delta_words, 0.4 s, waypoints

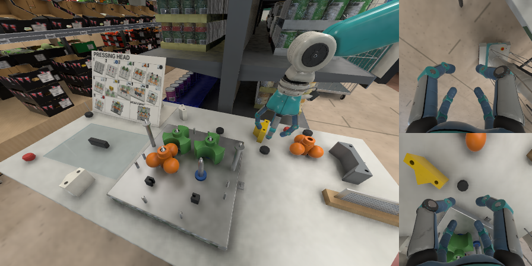R 228 274 322, -1 100 -1, -53 -1 -85, 54, tips 0 -33 123, 34 0 123, 0 34 123, -33 0 124. L -464 207 -84, 0 100 1, 39 -1 92, 54, tips 0 34 123, 33 0 123, 0 -34 123, -33 0 123. Base. Head -25 42. Camera 1221, 0 67 74, 100 0 0

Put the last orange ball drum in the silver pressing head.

R right 159 down 31 away 17 cw 1 tipright 1 open 1t500500500i500500500m500500500r500500500 L right 0 open 1t500499500i500500500m500500500r500500500 E500500
